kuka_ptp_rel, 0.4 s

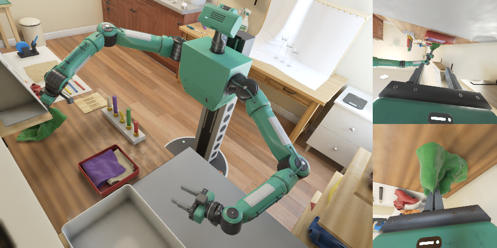R joints 102 37 -119 67 79 -68 -97, 798 -411 917, 32 -34 -88, 74 67 1, 2. L joints 42 67 -44 82 151 -67 93, 617 378 955, 24 -95 -21, 97 24 0, 55. Torso joints 577. Base. Camera 991 646 1727, -58 -46 -67, -71 69 14

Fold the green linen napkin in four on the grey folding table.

R: PTP_REL {A1 7.82, A2 1.87, A3 -0.48, A4 7.16, A5 3.56, A6 -8.48, A7 6.42}
R: GRIP(0.4)
L: PTP_REL {A1 0.19, A2 0.08, A3 0.02, A4 0.13, A5 -0.03, A6 0.01, A7 0.27}
SET_torso({t1 -2.3})
